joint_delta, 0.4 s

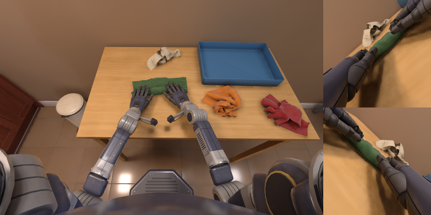R joints 11 2 -24 82 17 -26 -19, 531 -67 834, 35 13 -93, 86 34 38, 31, tips 56 104 74, 27 143 97, 5 156 99, -18 145 97, -40 123 85. L joints -51 -5 31 87 -19 -26 24, 508 95 834, 37 -5 -93, -91 14 -38, 29, tips 56 -104 74, 26 -143 97, 4 -153 102, -18 -145 97, -40 -123 85. Torso joints 677. Base. Head 0 60. Camera 99 0 1521, 50 0 -87, 0 -100 0

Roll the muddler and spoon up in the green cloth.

R498511499484504506501499i500499500m500501499r500500500l500499500 L503512508485510507481501i500500500m500500500l500500500 B500500500
